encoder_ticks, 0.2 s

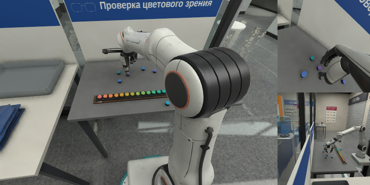R joints -15 10 98 -27 40 14, 687 153 78, 3 -1 -100, 100 1 3, 34, tips 21 39 177, 34 94 178, 9 94 178, -14 57 94, -30 55 84. Torso joints 318. Base. Camera 20 148 564, 67 -8 -74, -11 -99 0
1875,2164,3167,1740,2509,2212,34,21,39,177,34,94,178,9,94,178,-14,57,94,-30,55,84,318,0,0,2048

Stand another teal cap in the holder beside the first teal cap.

1843,2235,3087,1705,2523,2264,34,21,39,177,34,94,178,9,94,178,-14,58,94,-30,55,84,318,0,0,2048
